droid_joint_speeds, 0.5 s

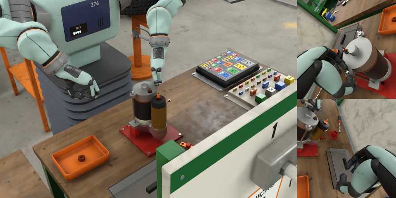R joints 128 88 -120 123 113 -41 23, 447 -219 252, 1 0 -100, 76 65 1, 6, tips 14 26 91, 15 53 92, 5 36 62. L joints 118 55 -111 127 72 -46 88, 419 47 178, -1 1 -100, -79 62 1, 7, tips 14 -26 91, 15 -53 92, 5 -37 62. Torso joints 278. Base. Camera 1133 -520 795, -64 48 -60, 62 79 -3

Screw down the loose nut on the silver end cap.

[0.00, 0.00, 0.00, 0.00, 0.00, 0.00, 0.00, 0.93, 0.000, 0.000, 0.000, 0.000, 0.000, 0.000, 0.000, 0.000, 0.000, 0.44, -0.73, -0.18, -0.23, 1.06, -1.08, 2.22, 0.92, 0.000, 0.000, 0.000, 0.000, 0.000, 0.000, 0.000, 0.000, 0.000, -0.001, 0.000, 0.000, 0.000]
